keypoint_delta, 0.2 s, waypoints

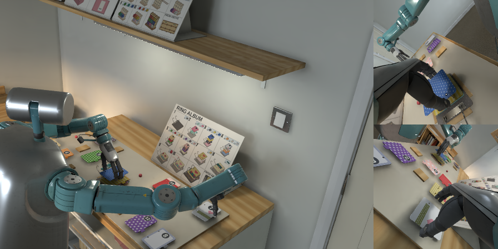R 145 953 1211, -1 100 1, -75 -1 66, 87, tips 15 -4 124, 21 98 125, 5 98 125. L -252 941 1383, 4 100 3, -70 1 72, 72, tips 16 -3 124, 21 -90 125, 4 -91 126. Base. Camera 1005, 3 44 90, 100 -8 0

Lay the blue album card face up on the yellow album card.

R500500500503500497497500503t500500500i500500500m500500500 L500514500510500490490500510t500493500i501505501m500502500
